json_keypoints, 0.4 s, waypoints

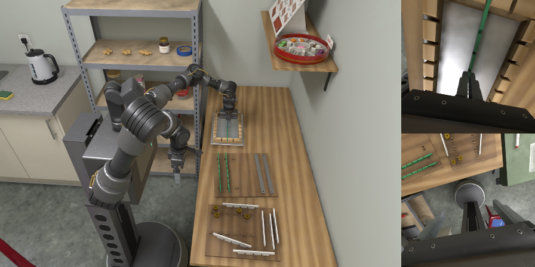R 289 -41 332, 0 0 -100, 0 -100 0, 110. L 466 637 37, 0 0 -100, 100 5 0, 4. Base. Camera 482 -855 1268, -10 75 -66, 99 12 -1
{"right": {"points": [288.7, -40.8, 451.5, 288.7, 24.2, 331.5, 288.7, -105.8, 331.5]}, "left": {"points": [465.9, 636.9, 156.7, 478.3, 638.0, 36.8, 454.0, 636.8, 36.7]}, "base": [0.0, 0.0, 0.000]}

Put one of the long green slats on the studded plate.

{"right": {"points": [289.2, -40.2, 451.5, 289.1, 24.8, 331.5, 289.1, -105.2, 331.5]}, "left": {"points": [465.5, 637.4, 161.3, 483.2, 638.7, 41.4, 447.9, 637.0, 41.3]}}
